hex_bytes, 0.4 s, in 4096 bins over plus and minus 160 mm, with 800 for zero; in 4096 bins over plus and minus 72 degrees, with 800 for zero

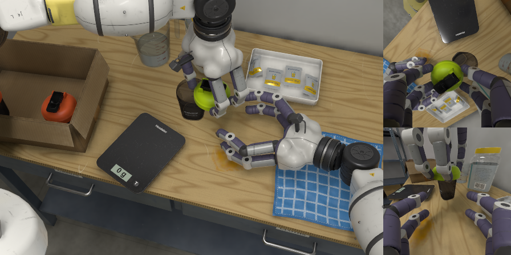R 96 1027 631, -81 24 53, 55 0 84, 114, tips 29 -70 234, 29 69 234, -29 69 234, -29 -70 234. L 23 940 677, 1 100 0, -54 0 84, 78, tips 30 51 234, 29 -52 234, -29 -51 234, -29 51 234. Camera 1100, -3 86 51, 100 3 0

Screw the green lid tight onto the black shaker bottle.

830809AD28018008006EC8008008008008008008008008008008008008DBA6C76F8018006DFAFE800800800800800800800800800800800800
